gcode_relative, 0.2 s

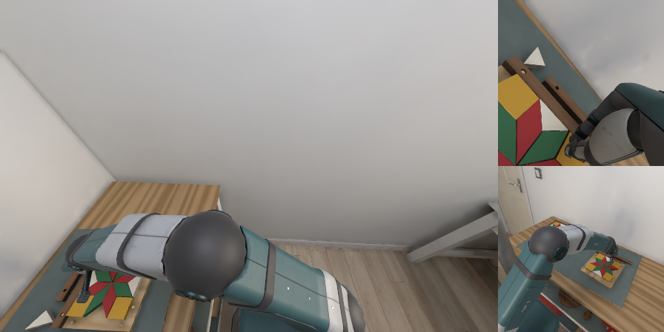R 139 666 79, 13 5 -99, -4 100 4, 0, tips 15 41 125, 16 54 126, 7 44 75. Base. Camera 21 177 680, 71 4 -71, 6 -100 0

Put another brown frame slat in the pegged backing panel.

G91 G1 X0.5 Y7.8 Z-0.1
M100 (thumb) 0.2 3.2 -0.9
M100 (index) 0.3 -2.4 -1.7
M100 (middle) 0.0 0.0 -2.1
